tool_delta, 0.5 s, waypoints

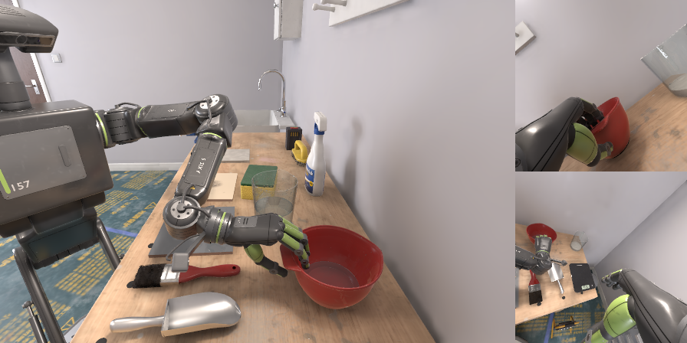R -369 15 330, 0 100 0, 72 0 -69, 96, tips 15 -12 123, 21 106 124, 4 106 125, -13 107 122, -28 104 102. L 63 359 355, 63 77 -6, -77 64 8, 31, tips 15 -24 124, 22 -71 126, 4 -67 124, -12 -66 121, -27 -76 111. Camera 441, 0 42 91, 100 0 0

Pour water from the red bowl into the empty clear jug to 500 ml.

R500500500500500500500 L500500499500500500532t500515500i498485499m500481501r500480500l499488499
